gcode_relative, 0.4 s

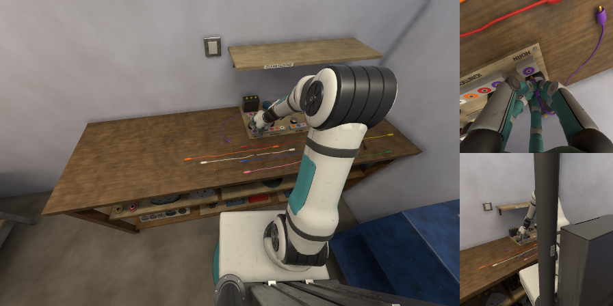R 664 12 87, 51 20 -84, 76 35 54, 8, tips 0 -12 144, 11 -4 149, 7 9 146, -7 9 146, -11 -4 149. Base. Camera 15 184 723, 58 -2 -81, -3 -100 0

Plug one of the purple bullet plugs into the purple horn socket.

G91 G1 X0.0 Y0.0 Z0.0 A0.0 B0.0 C0.0 S0.0
M100 (middle) 1.1 1.2 1.1
